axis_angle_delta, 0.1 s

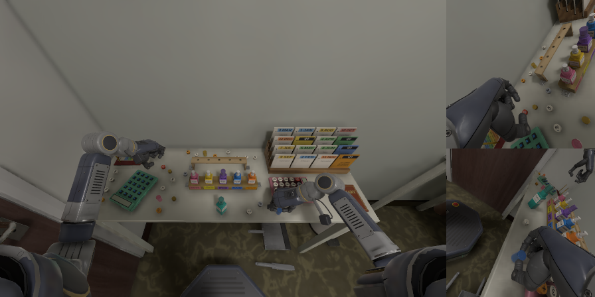R 371 -230 18, 0 0 -100, 9 100 0, 7, tips 18 30 106, 18 61 108, 7 43 72, -10 40 64, -21 39 57. L 521 278 153, 0 0 -100, -87 49 0, 14, tips 17 -26 106, 17 -68 108, 7 -43 74, -10 -40 65, -22 -39 59. Base. Head 0 48. Camera 112 0 693, 67 0 -74, 0 -100 0

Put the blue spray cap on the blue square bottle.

right position: 0.3 0.5 3.5; rotation: 0.00 -0.05 -1.00 3.8; gripper: 0.0; thumb: 0.0 0.9 -0.4; index: 0.2 -1.0 -0.5; middle: 0.0 0.0 -0.3; ring: 0.0 0.0 -0.3; little: 0.1 0.0 -0.2
left position: 0.0 0.0 0.0; gripper: 1.4; thumb: 0.0 0.0 0.0; index: 0.0 0.0 0.0; middle: 0.0 0.0 -0.1; ring: 0.0 0.0 0.0; little: 0.1 0.0 0.0
base: 0.0 0.0 0.0
head: -0.1 0.0
